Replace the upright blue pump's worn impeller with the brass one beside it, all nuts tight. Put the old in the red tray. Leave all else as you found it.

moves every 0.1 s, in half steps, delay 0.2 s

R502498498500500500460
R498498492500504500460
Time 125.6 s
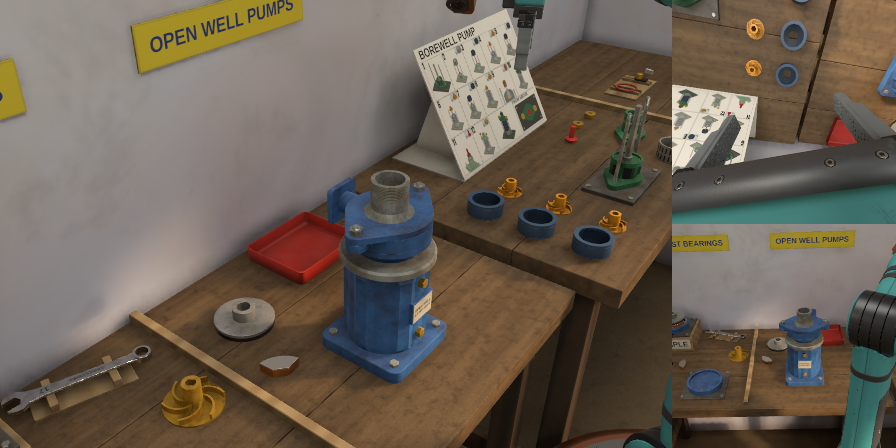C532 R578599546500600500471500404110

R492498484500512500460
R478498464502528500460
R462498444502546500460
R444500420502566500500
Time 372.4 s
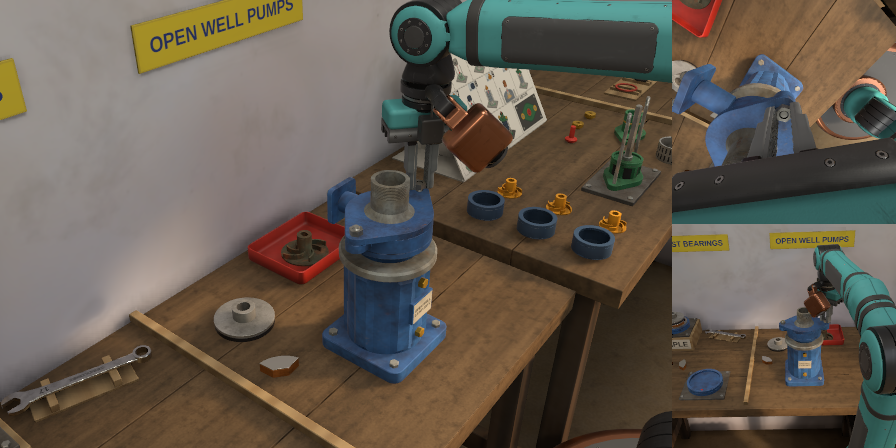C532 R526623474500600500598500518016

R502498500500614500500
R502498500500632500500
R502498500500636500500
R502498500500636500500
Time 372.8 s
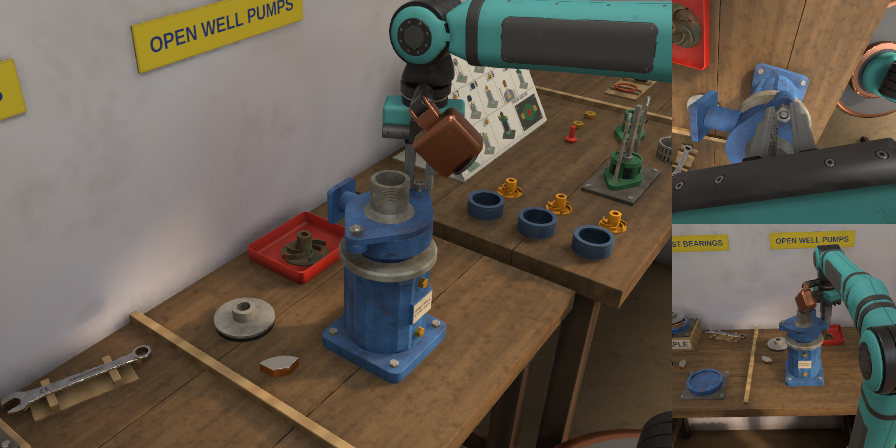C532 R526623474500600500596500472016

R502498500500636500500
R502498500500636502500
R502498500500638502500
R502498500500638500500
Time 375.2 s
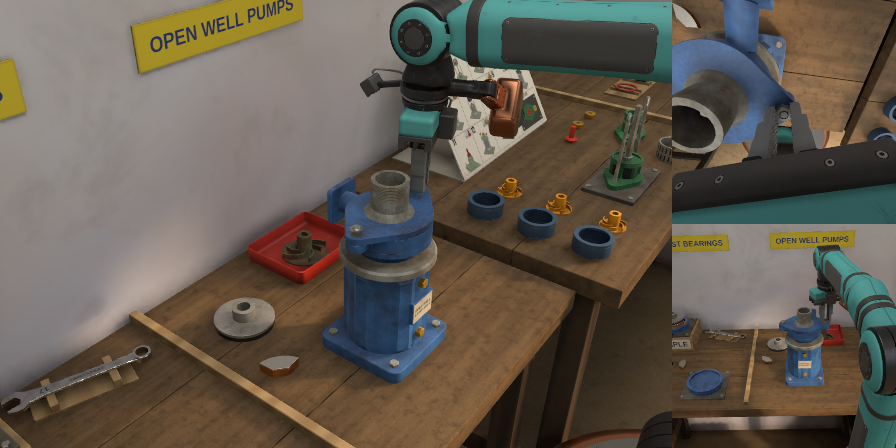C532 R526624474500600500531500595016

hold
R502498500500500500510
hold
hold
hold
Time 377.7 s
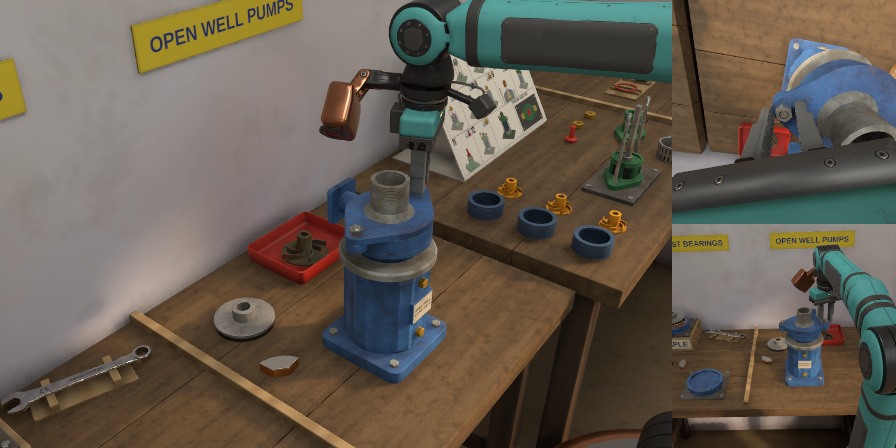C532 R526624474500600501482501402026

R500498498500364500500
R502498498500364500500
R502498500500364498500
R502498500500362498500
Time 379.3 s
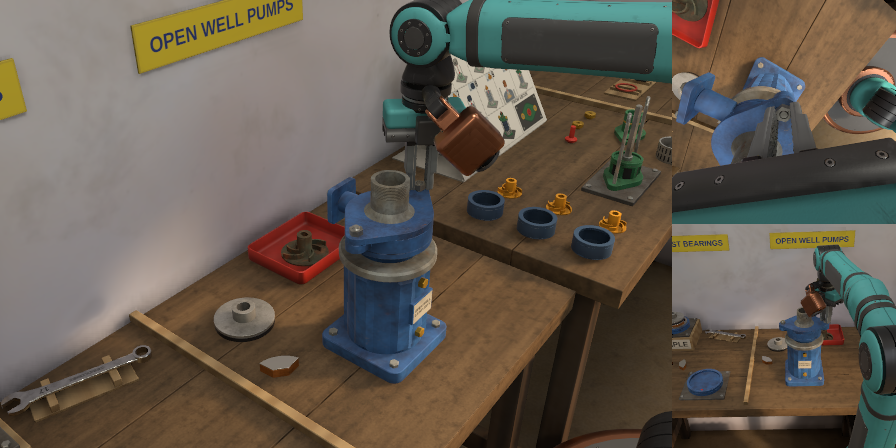C532 R526624474500600500600500507016

R502498500500636500500
R502498500500636500500
R502498500500636502500
R502498500500638502500
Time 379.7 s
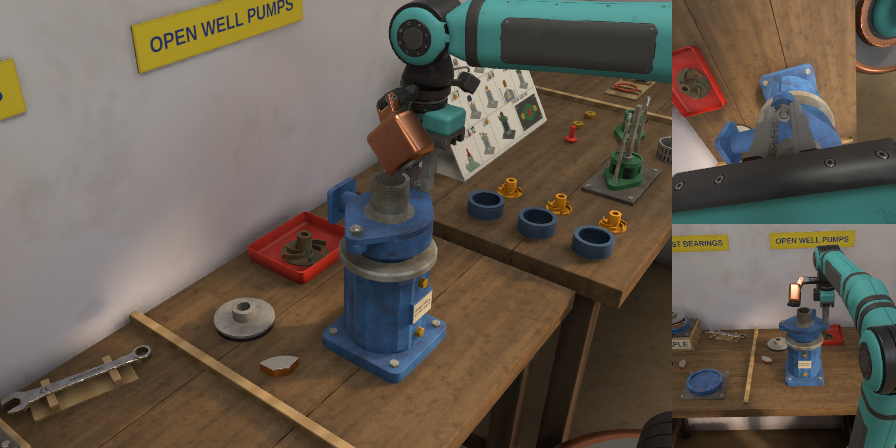C532 R526624474500600500569500427016

R502498500500638502500
R502498500500638500500
R502498500500636500500
R502498500500636500500
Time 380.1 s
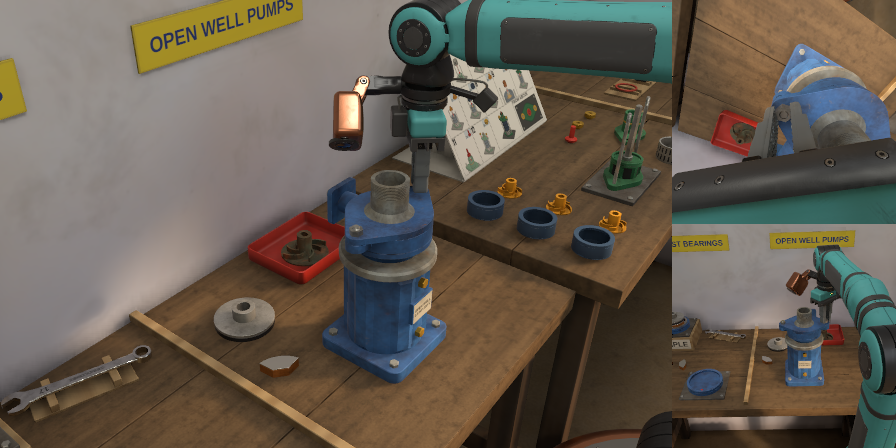C532 R526624474500600500492500400016

R502498500500636500500
R502498500502638500500
R502498500502638500500
R502498500502638500500
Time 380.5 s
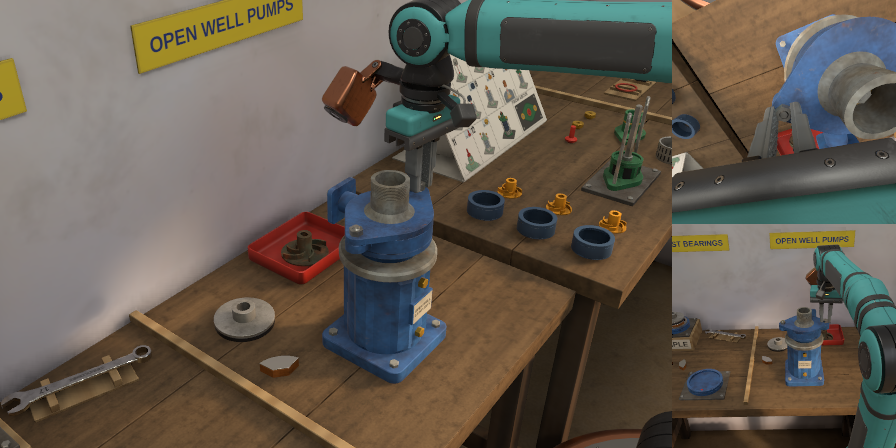C532 R526624474500600500421500438016

R502498500500636500500
R502498500500636500500
R502498500500636500500
R502498500500638500500
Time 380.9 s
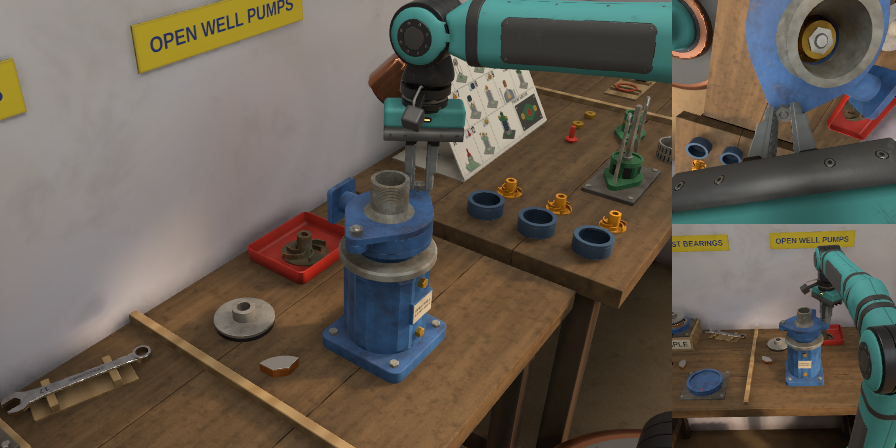C532 R526624474500600500400500506016

R502498500500638500500
R502498500500638500500
R500498500500636500500
R500498500500636500500
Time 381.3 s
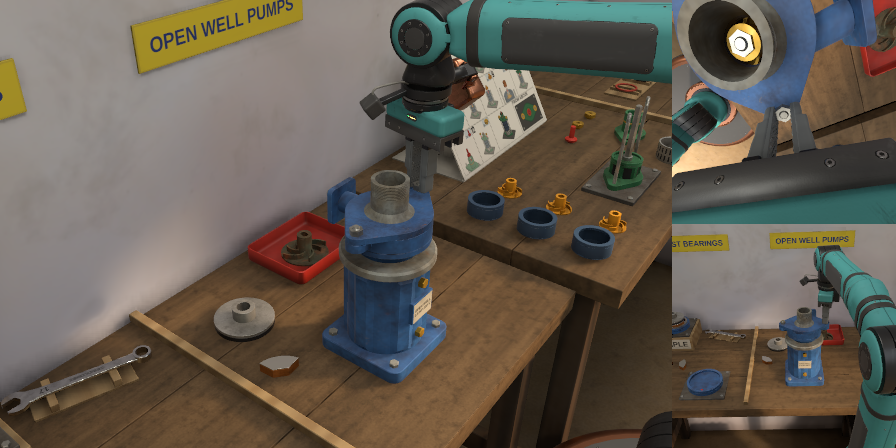C532 R526624474499600500446500584016

R500498500500630500500
R500498500500592500500
hold
R502498500500514500500
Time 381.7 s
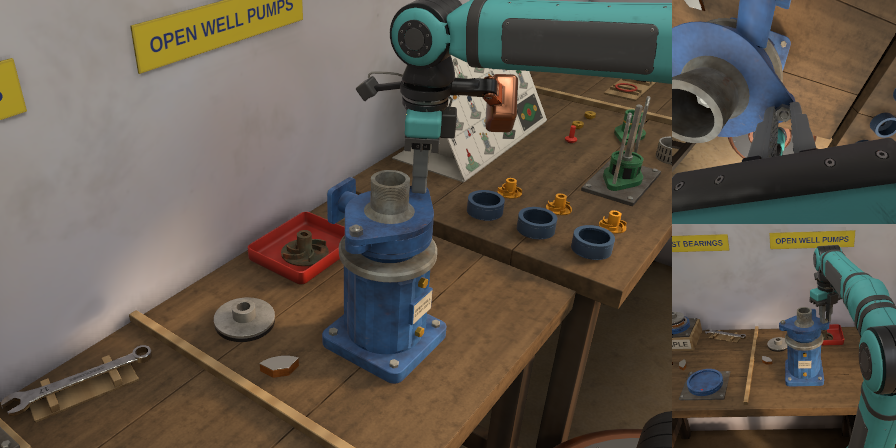C532 R526624474500600500523500597016

hold
hold
R502498500500500500510
hold
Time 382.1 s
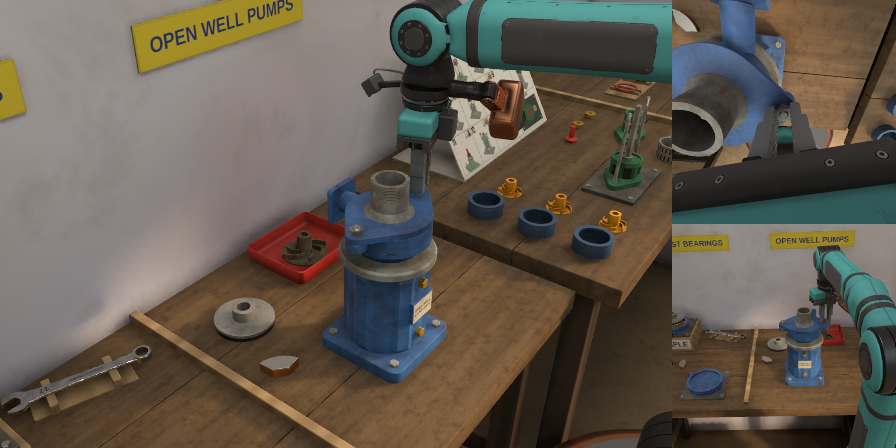C532 R526624474500600500535500594016

hold
hold
R502498498500490500500
R500498498500452500500
R500498498500410500500
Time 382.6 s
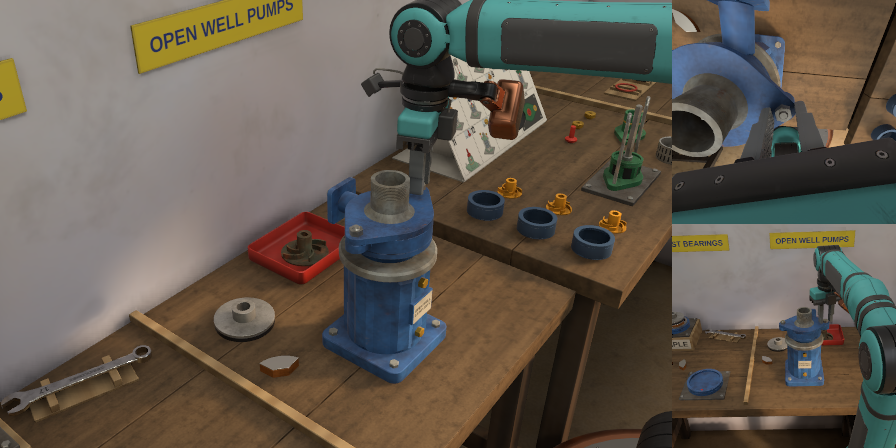C532 R526624474500600500535500594026

R502498500500378500500
R502498500500366500500
R502498500500362500500
R502498498502362500500
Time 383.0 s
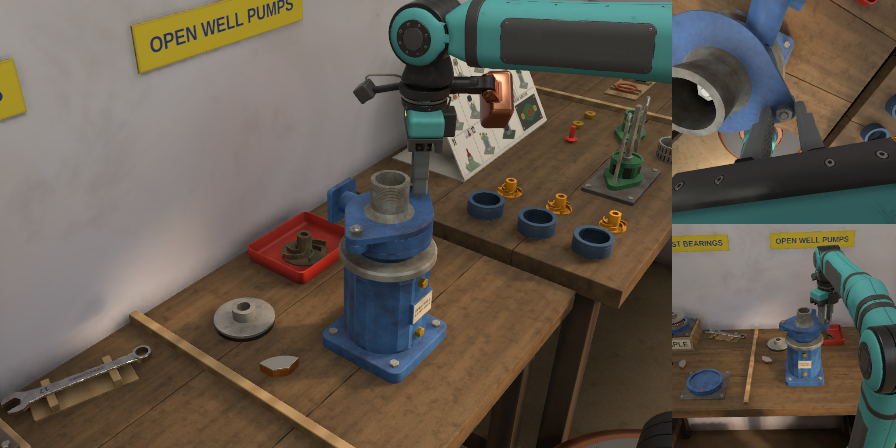C532 R526624474500600500492500600026

R502498498502364500500
R502496498500364502500
R502498498500364500500
R502498500500362502500
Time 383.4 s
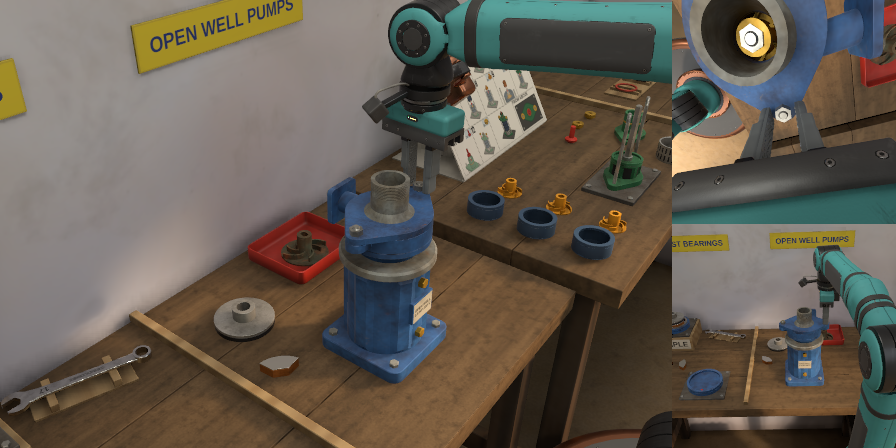C532 R526624474500600500421500562026

R502498500500362502500
R502498500500362502500
R502498498500364500500
R502498498500364500500
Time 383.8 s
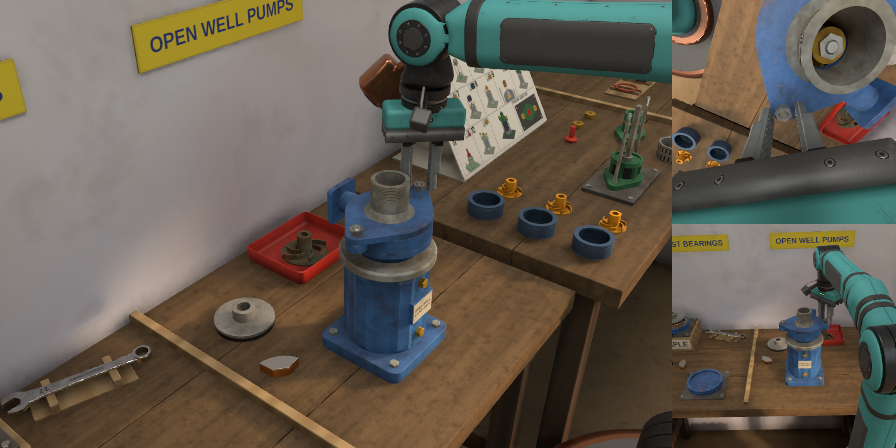C532 R526624474500600500401500483026

R502498498500364500500
R502498500500362500500
R502498500500362500500
R502498500500362500500
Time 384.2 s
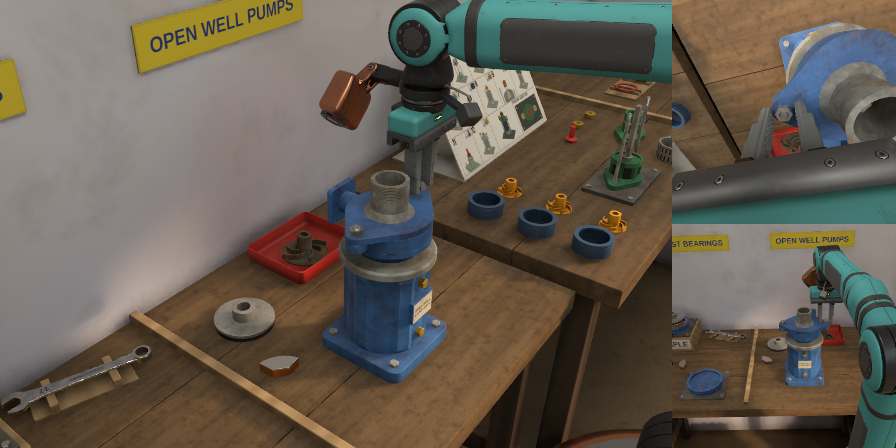C532 R526624474500600500446500416026

R502498498500364500500
R502498498498364500500
R502498498498364500500
R500498500498362500500
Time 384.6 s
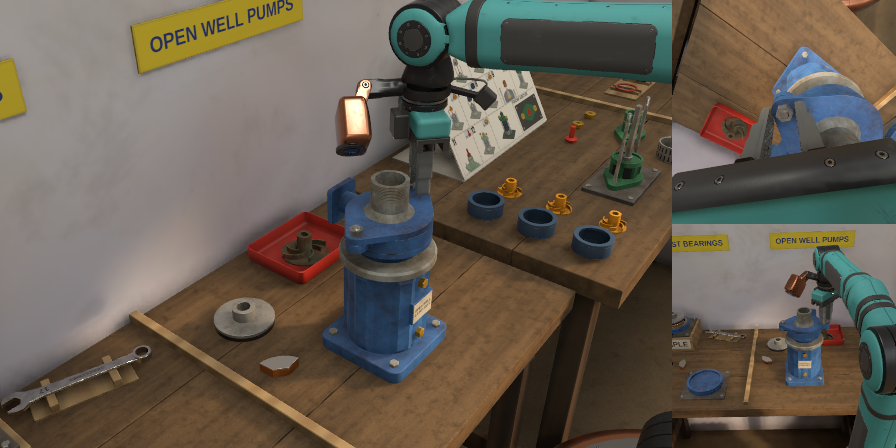C532 R526624474500600501526501403026

R502498500500362500500
R502498500500362500500
R502498500500366500500
R502498498500400500500
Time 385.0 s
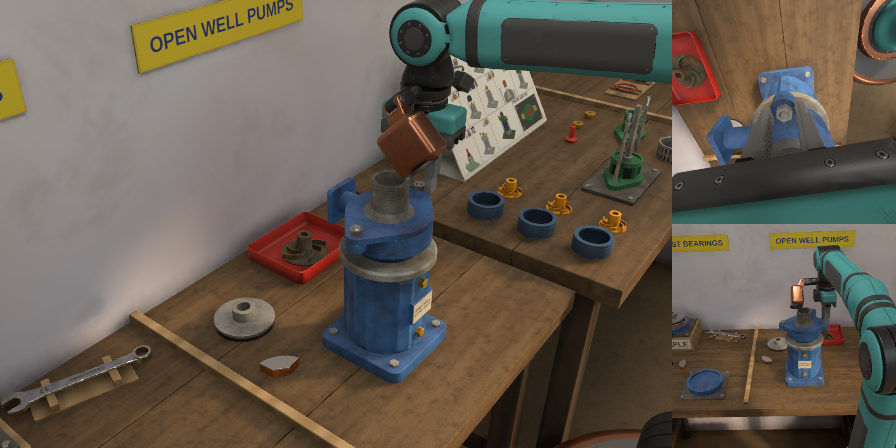C532 R526624474500600500589500454026

R500498498500446500474
hold
hold
R502498500
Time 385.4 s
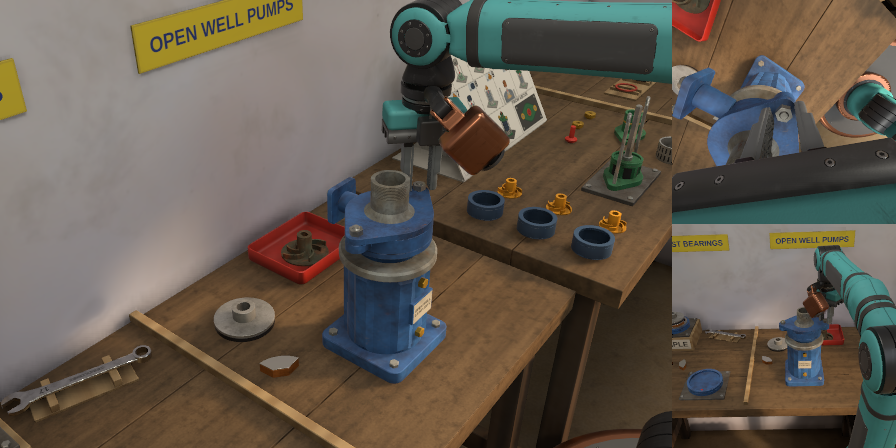C532 R526624474499600500599501513026

R502498500500504500500
R502498500500538500500
R502498500500582500500
R502498500500618500500
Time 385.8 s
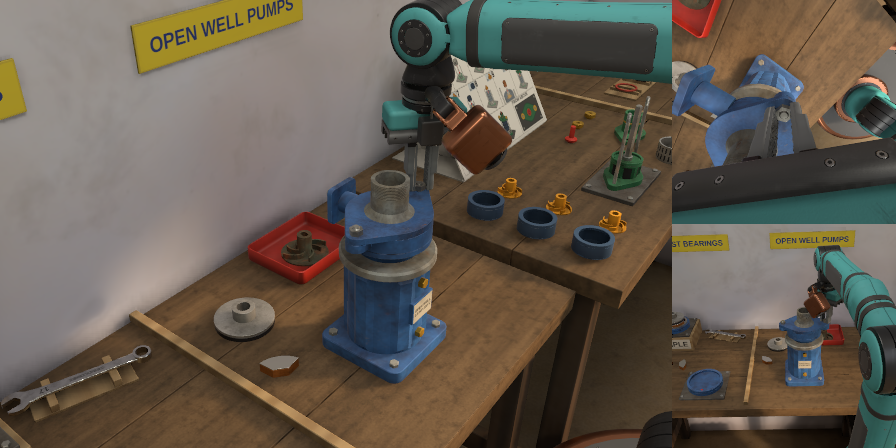C532 R526624474499600500599501516016

R502498500500632500500
R502498500500636500500
R502498500500636500500
R502498500500638500500
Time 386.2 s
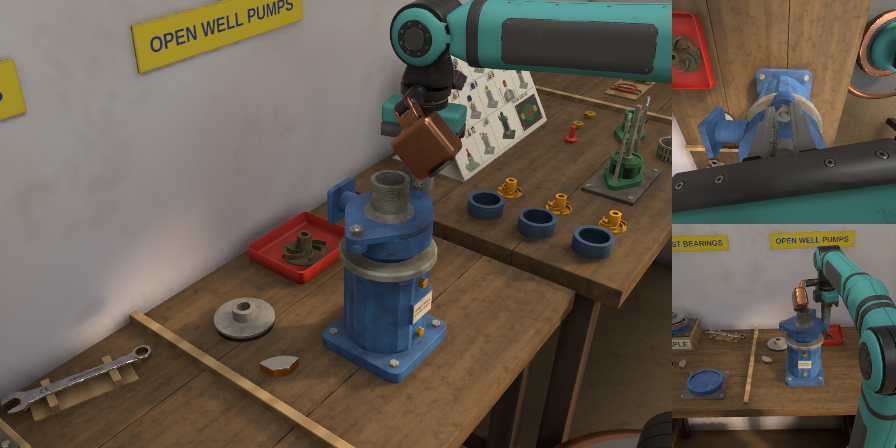C532 R526624474500600500587500450016

R502498500500638500500
R502498500500638500500
R502498500500636500500
R502498500500636500500
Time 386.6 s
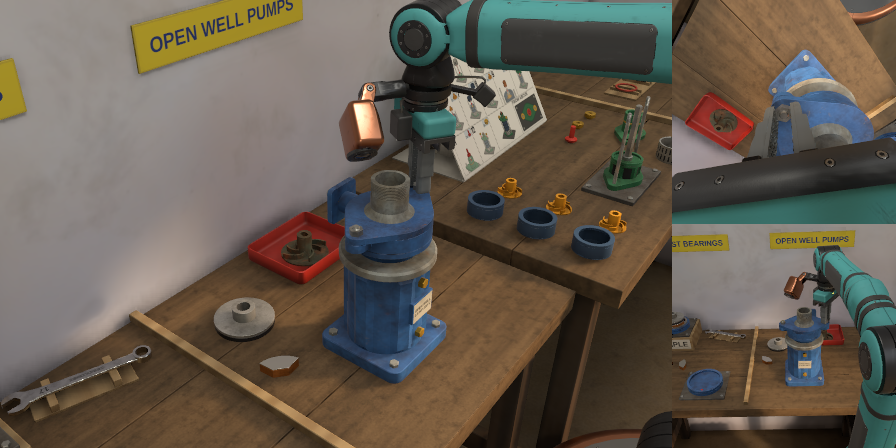C532 R526624474500600500521500402016

R502498500500636500500
R502498500500638500500
R502498500500638500500
R502498500500638500500
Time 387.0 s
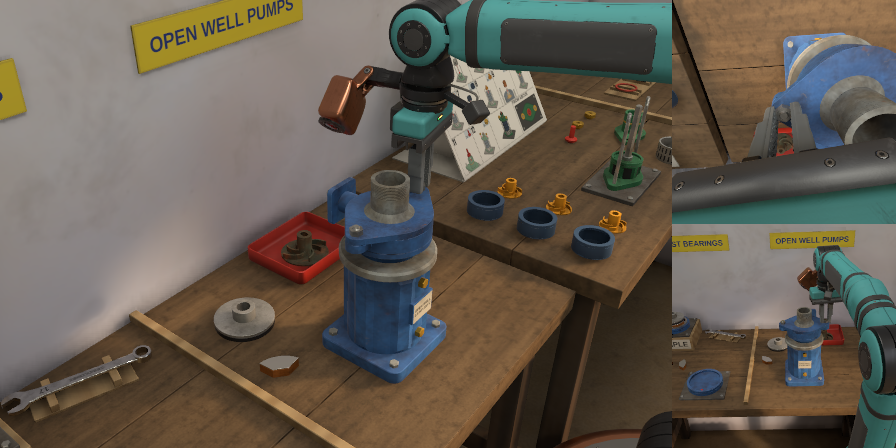C532 R526624474500600500442500418016

R502498500500636500500
R502498500500636500500
R502498500500636500500
R502498500500638500500
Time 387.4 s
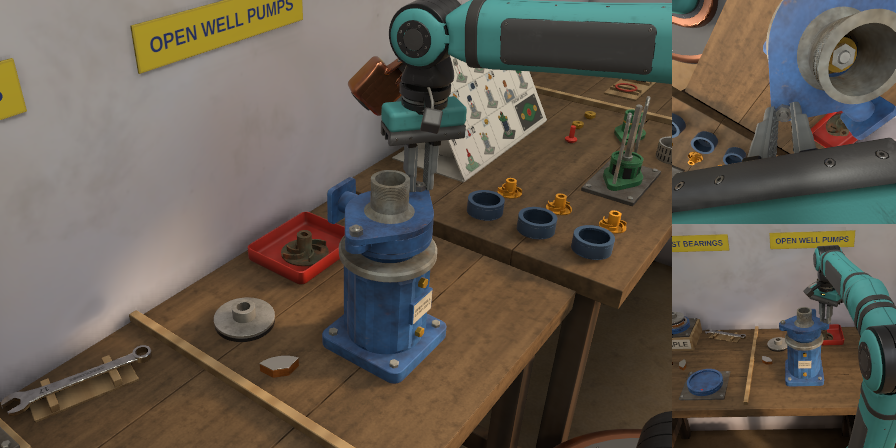C532 R526624474500600500403500478016

R502498500500638500500
R502498500500638500500
R502498500500636500500
R502498500500636500500
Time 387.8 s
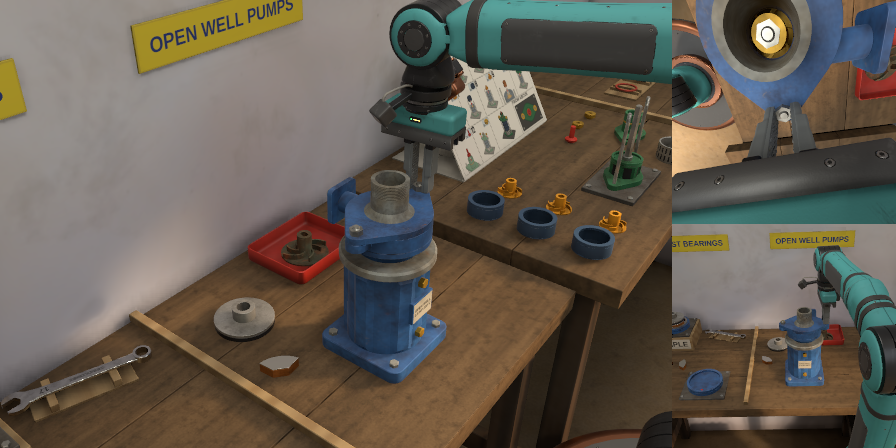C532 R526624474500600500424500565016

R502498500500636500500
R502498500500638500500
R502498500500608500500
R502498500500564500500
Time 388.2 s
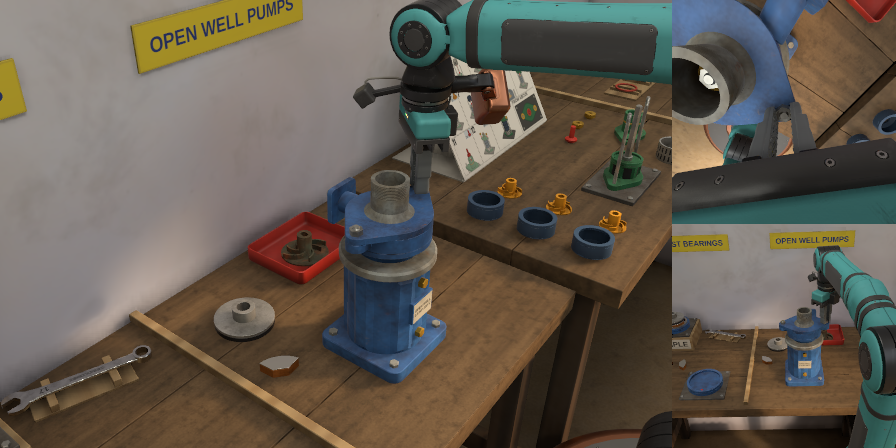C532 R526624474500600500486500599016

hold
hold
hold
R502498500500500500510
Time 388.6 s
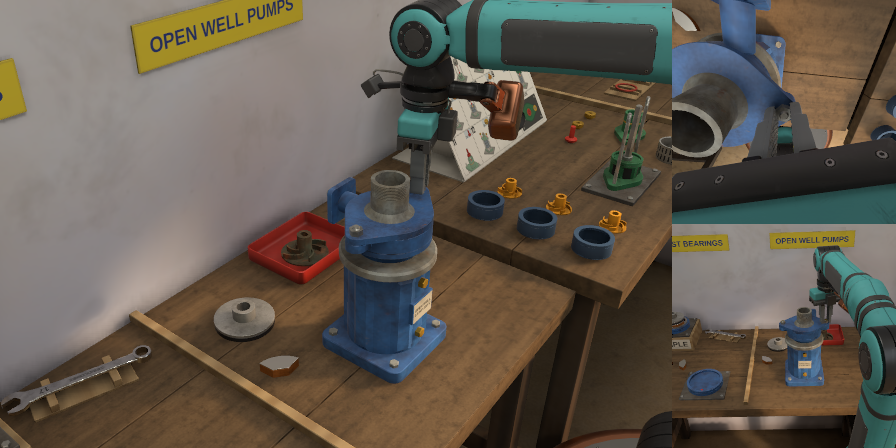C532 R526624474500600500534500594016

hold
hold
R502496498500470500500
R500496498500426500500
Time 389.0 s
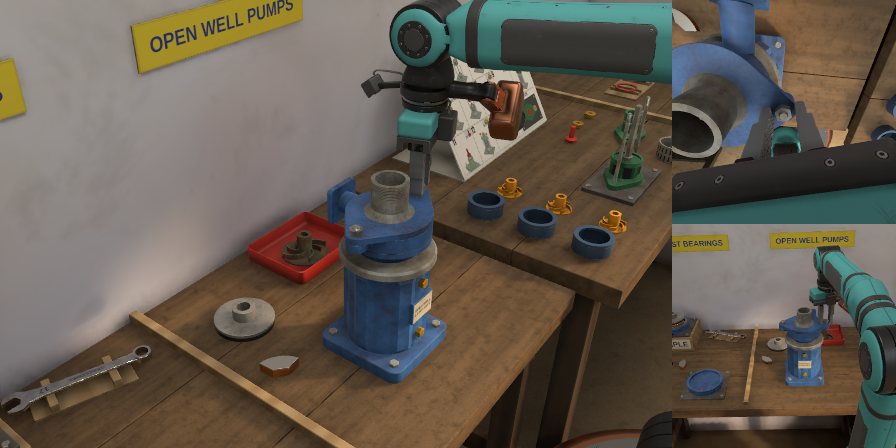C532 R526624474500600500535500594026

R500498498500388500500
R502498500500370500500
R502498500500364500500
R502498498500362500500
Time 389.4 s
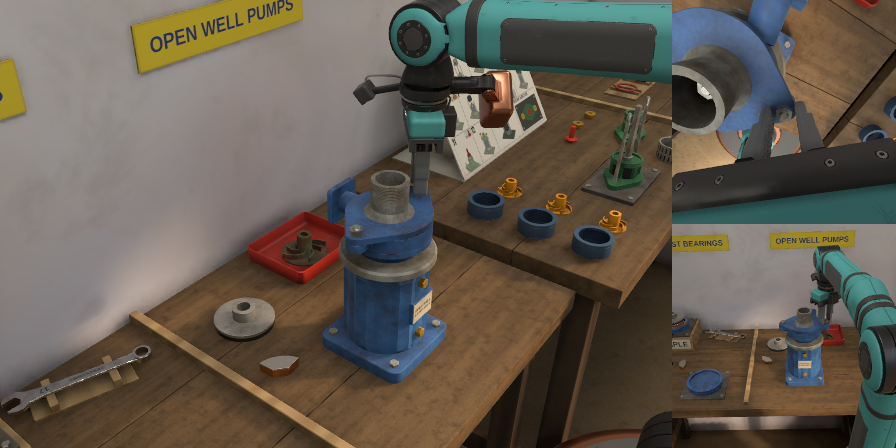C532 R526624474500600500490500600026

R502498498502362500500
R502498498502362502500
R502498500500364502500
R502498500500364500500
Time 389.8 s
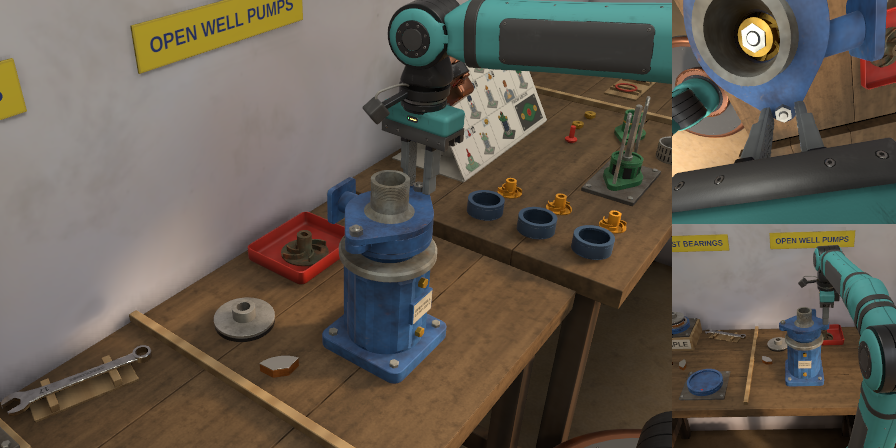C532 R526624474500600500427501568026

R502498500500364500500
R502498498500362500500
R502498498500362502500
R502498498500362502500
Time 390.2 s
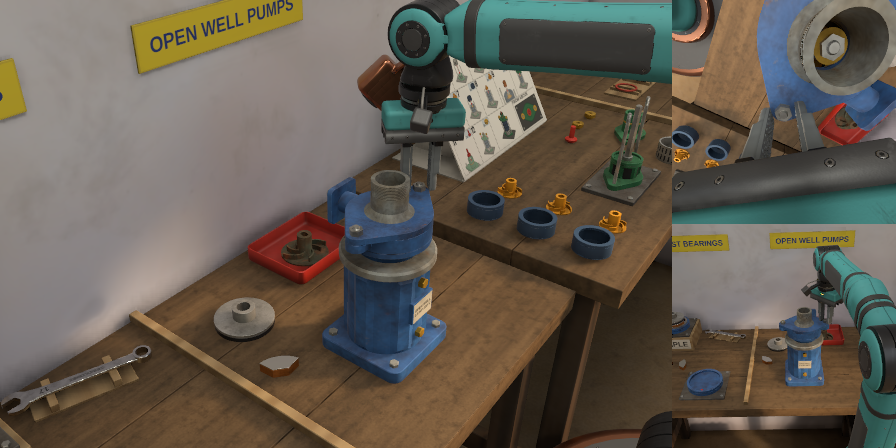C532 R526624474501600500400500492026

R502498500500364502500
R502498500500364500500
R502498500500364500500
R502498498500362500500
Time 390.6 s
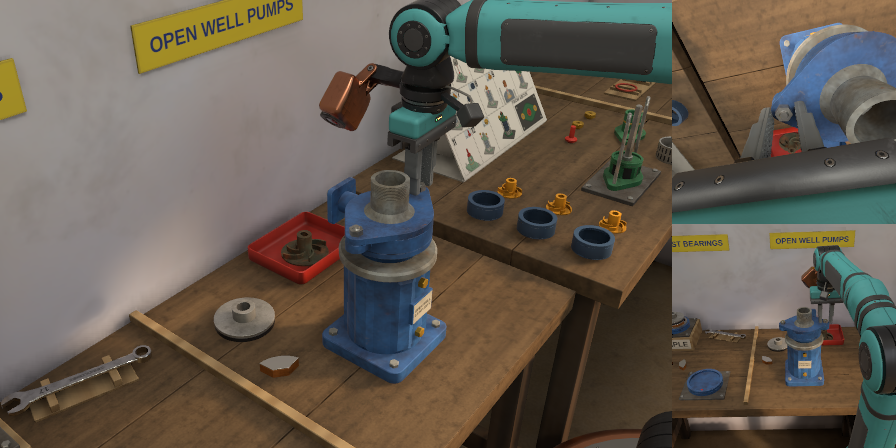C532 R526624474500600500448500415026

R502498498500362500500
R502498498500362500500
R502498500500364500500
R502498500500364500500
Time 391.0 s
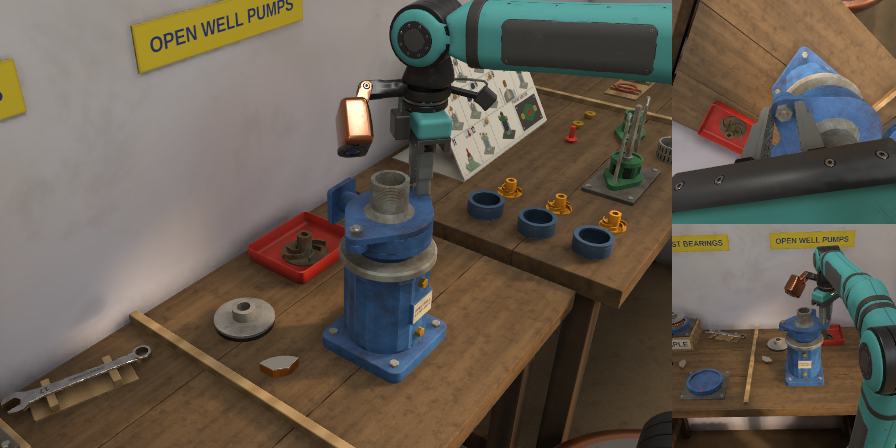C532 R526624474500600501528501404026

R502498500500364498500
R500498498500362498500
R500498498500362498500
R502498500500384500500
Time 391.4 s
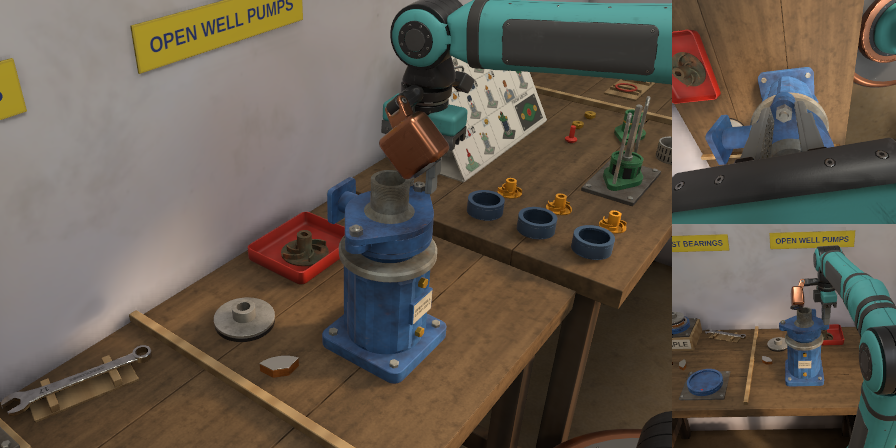C532 R526624474500600501590501455026

R502498500500428500500
R502498500500468500474
hold
hold
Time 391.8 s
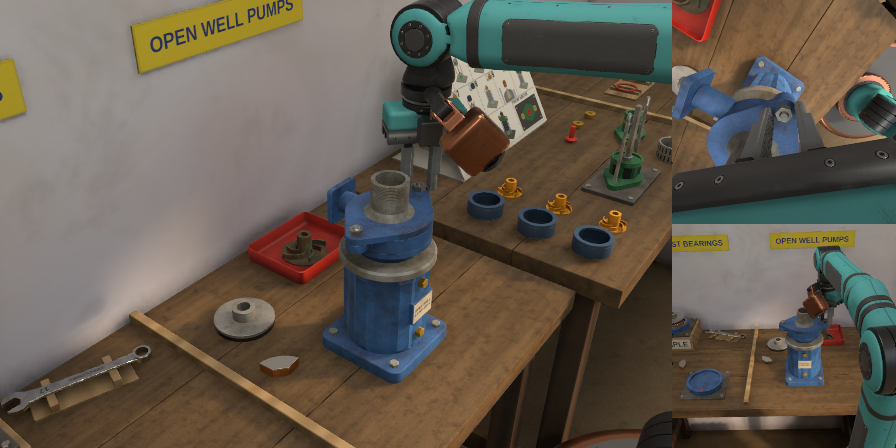C532 R526624474499600500599501516026

hold
R502498498500522500500
R502498498500564500500
R502498498500604500500
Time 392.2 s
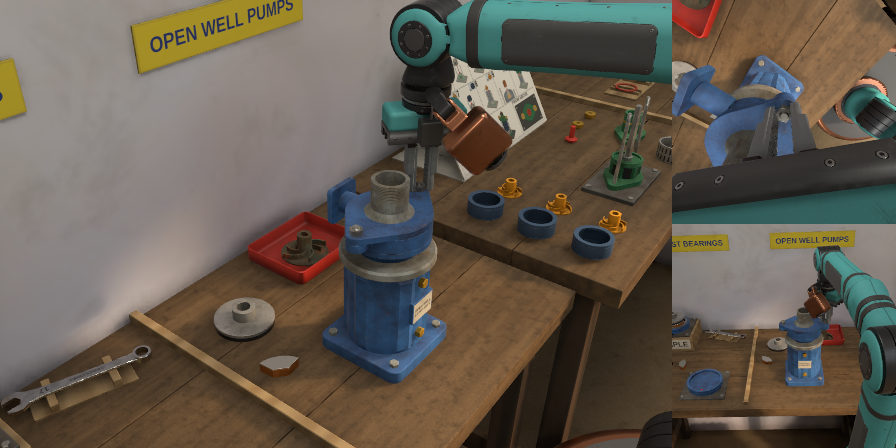C532 R526624474500600500598500517016

R502498498500626500500
R502498498498632500500
R500498498498632500500
R500498498500632500500
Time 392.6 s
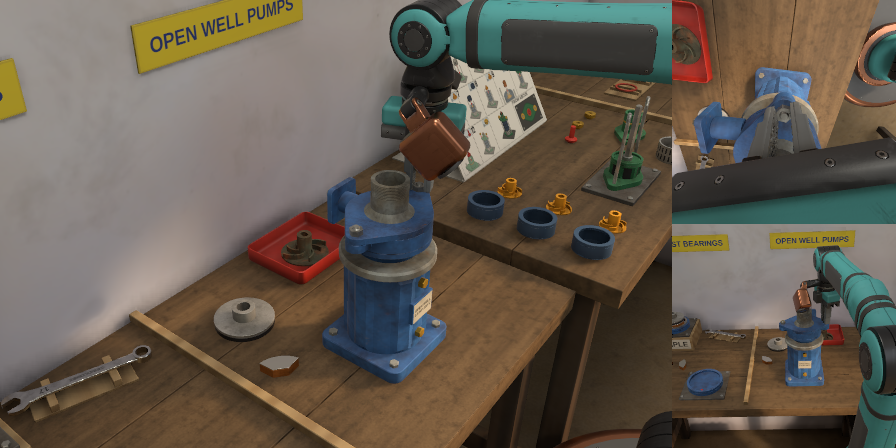C532 R526624474500600500591500458016

R500498498500632500500
R500498500500634502500
R500498500500634502500
R500498500500634502500
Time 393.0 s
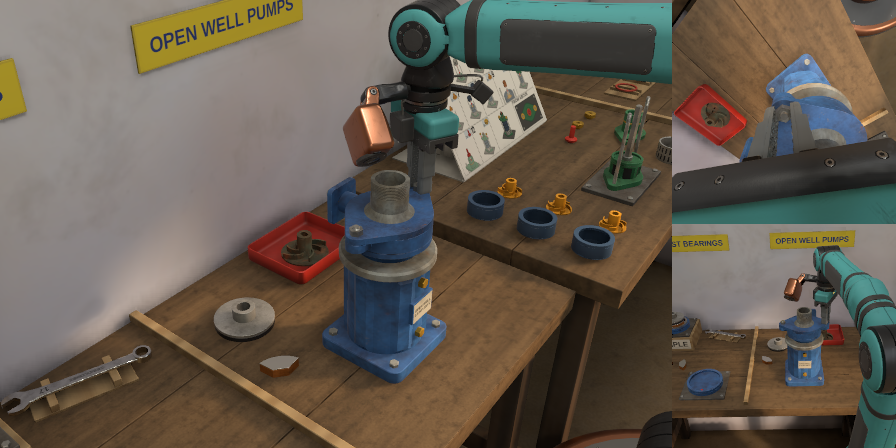C532 R526624474501600500533500406016

R500498500502634502500
R500498500502634502500
R500498500502634502500
R500498500502632500500
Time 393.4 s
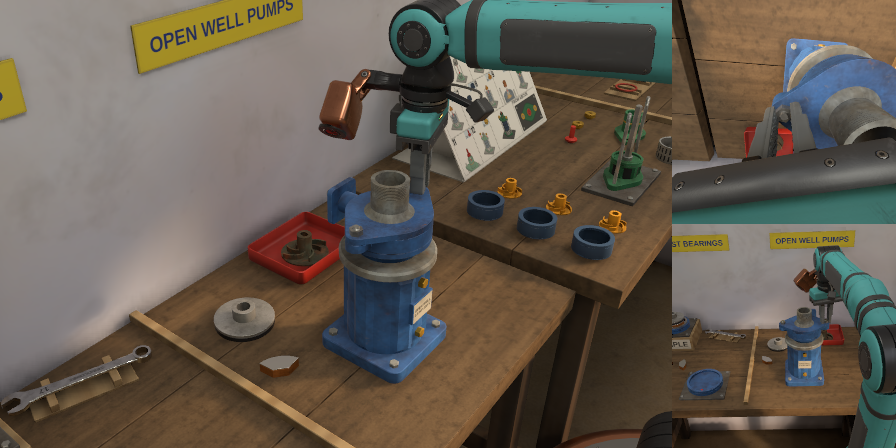C532 R526624474500600500464500407016

R500498500502632500500
R500498500502634500500
R500498500502634500500
R502498500502634500500
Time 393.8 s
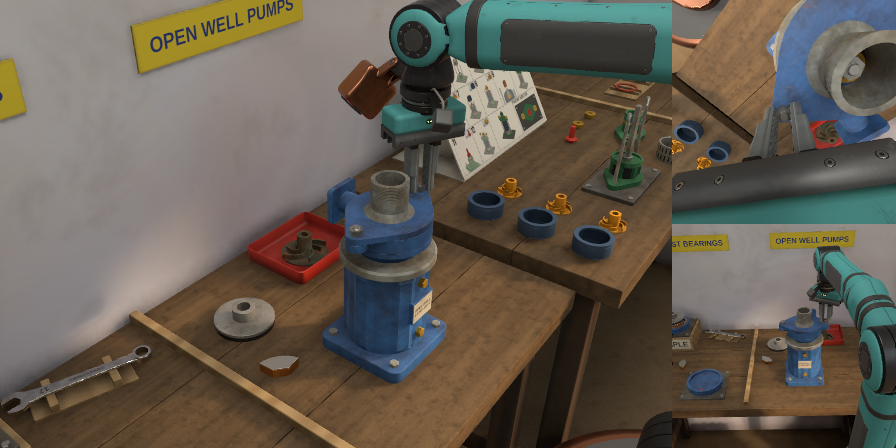C532 R526624474500600499404500471016

R502498500502632500500
R502498500500624500500
R502498500500608500500
R502498500500588500500
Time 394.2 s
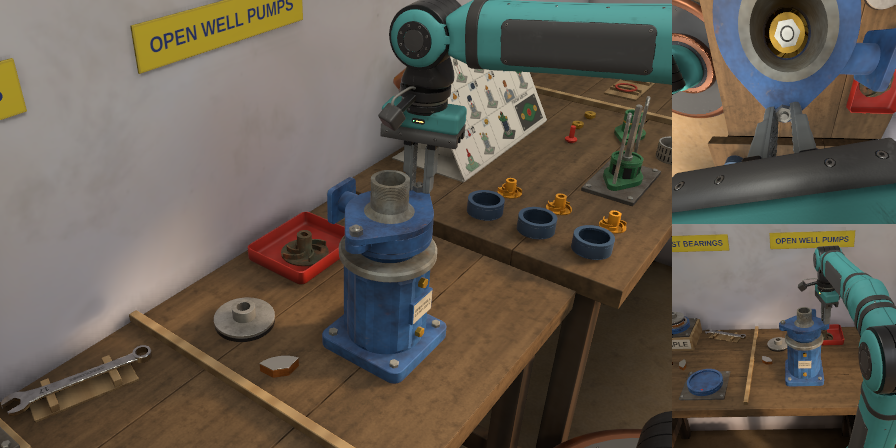C532 R526624474500600500413500549016

R502498500500570500500
R502498500500554500500
R502498500500544500500
R502498500500532500500
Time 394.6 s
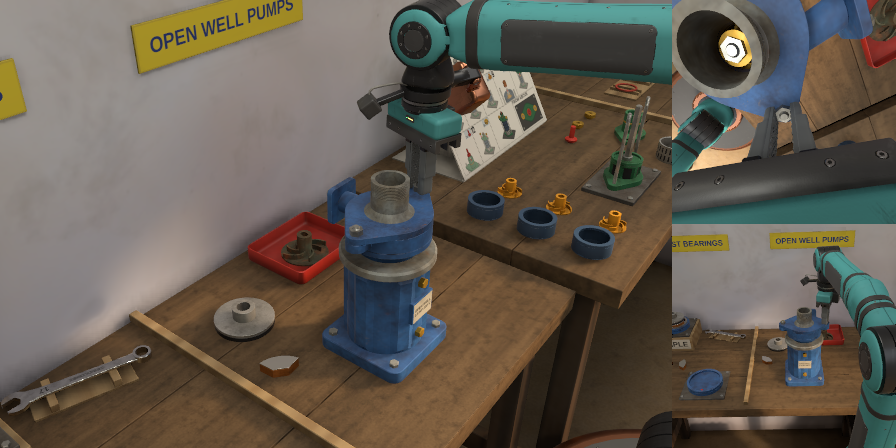C532 R526625474500600500449500586016

R502498500500520500500
hold
hold
hold
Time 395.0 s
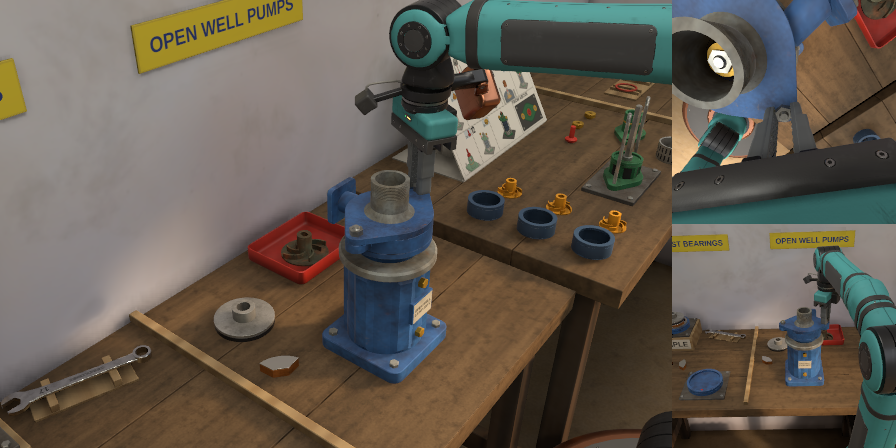C532 R526625474500600500463500593016

R502498500500504500511
hold
hold
hold
R502494498
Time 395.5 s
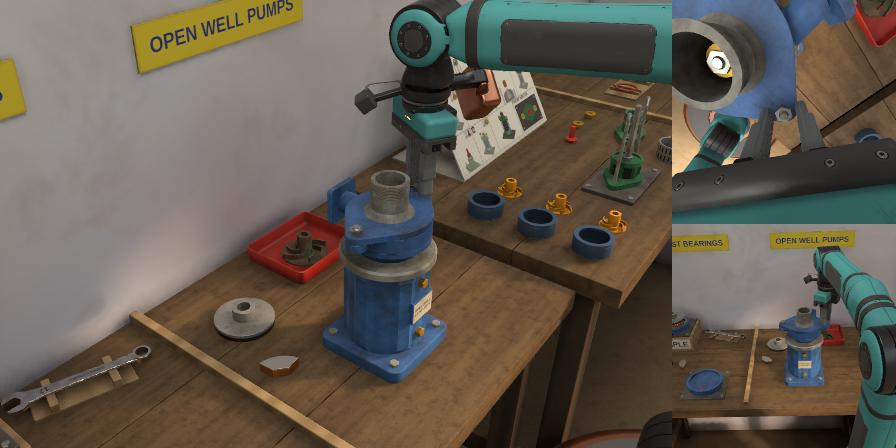C532 R526625474500600500464500593027

R502484498
R502470498
R502444498
R504416498
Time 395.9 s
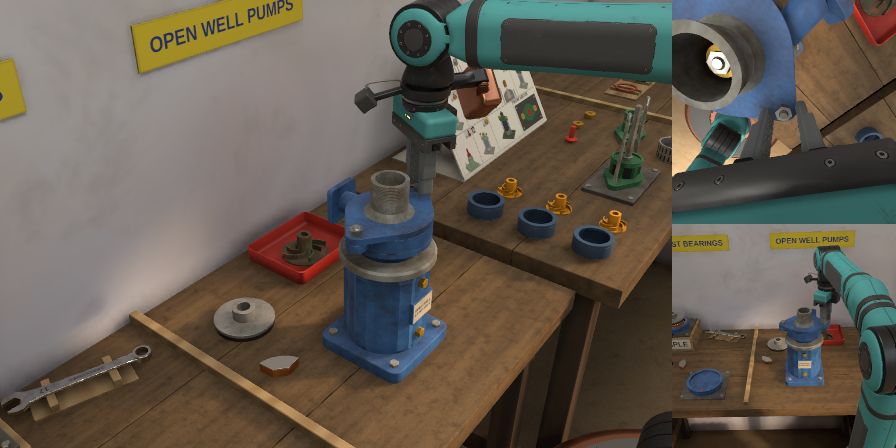C532 R526624474500600500465500594027

R508388496500498500500
R514372492500494500500
R526368482500486500500
R538378474500478500540
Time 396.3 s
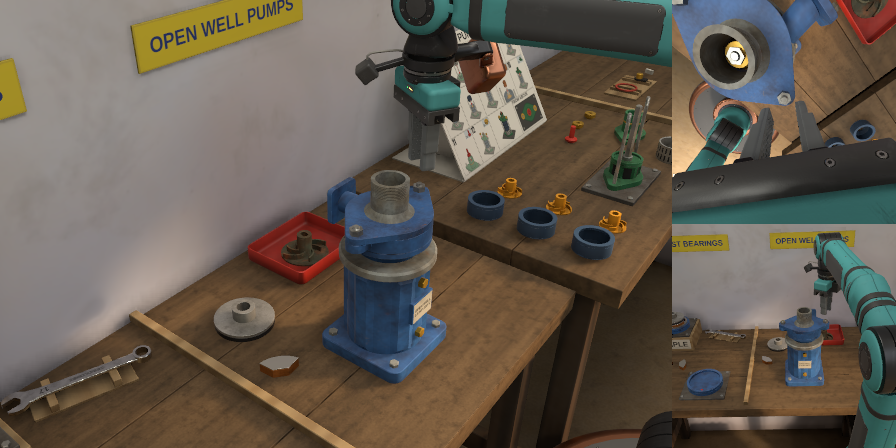C532 R526614474500600500465500594027

R552404466500466500540
R560440462500460500540
R556484464500460500540
R546514470500466500532
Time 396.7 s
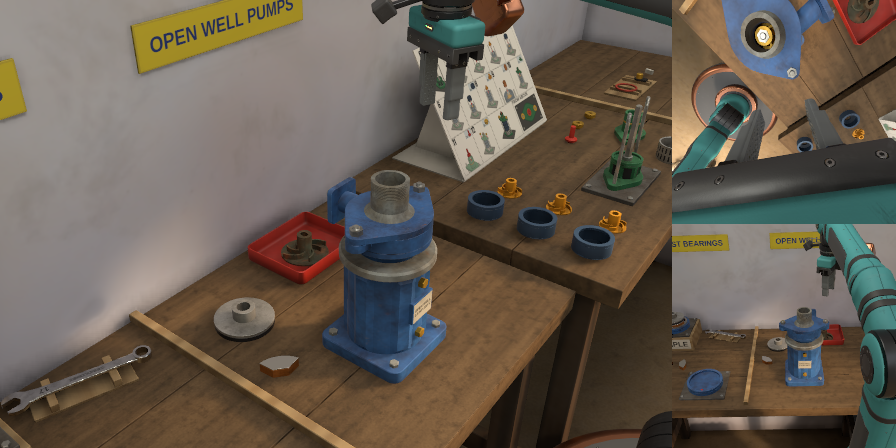C532 R531592471500600500457500590048

R528528480500478500500
R516524490500488500500
R506514496
hold
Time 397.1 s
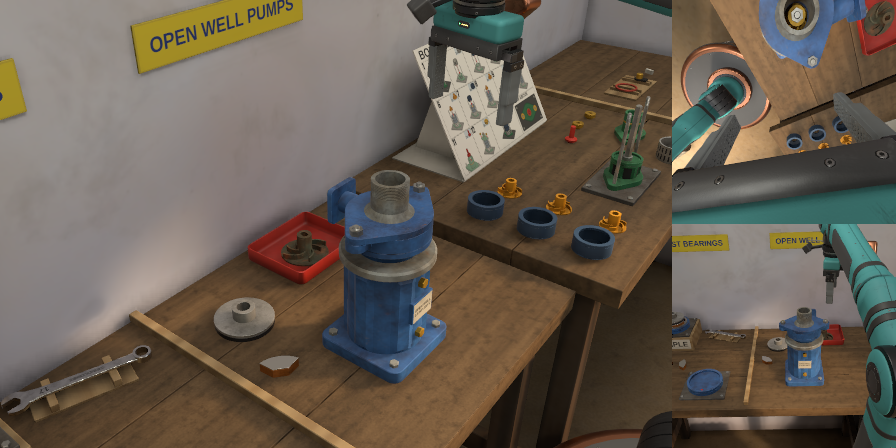C532 R540590465500600500437500577110

hold
hold
hold
hold
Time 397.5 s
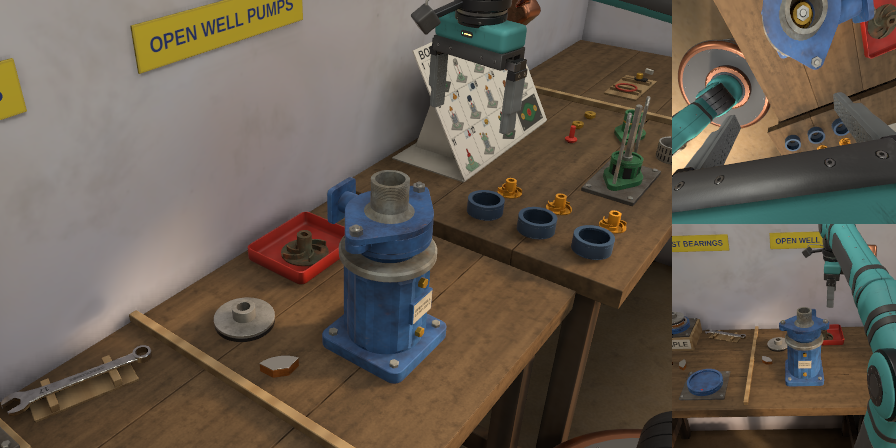C532 R541592465500600500435500576110

hold
hold
hold
hold
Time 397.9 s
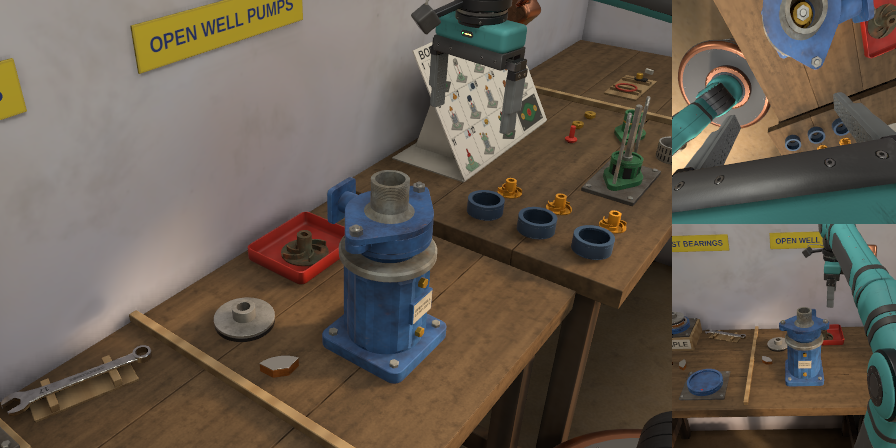C532 R541592465500600500435500576110

hold
hold
hold
hold
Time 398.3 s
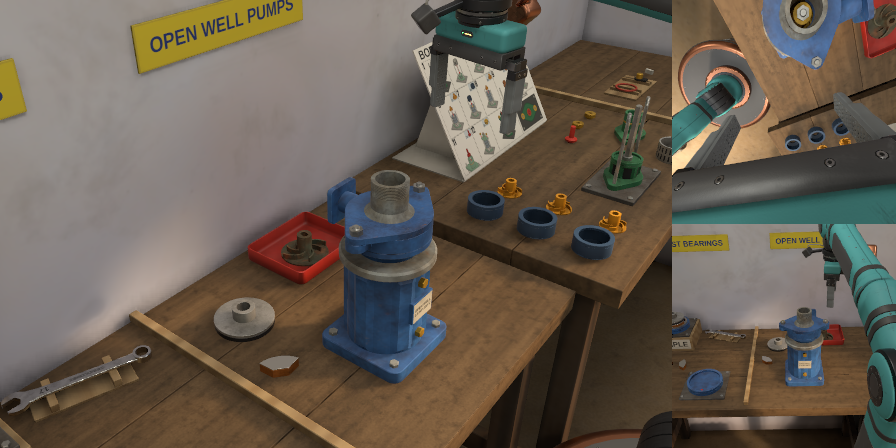C532 R541592465500600500435500576110

done
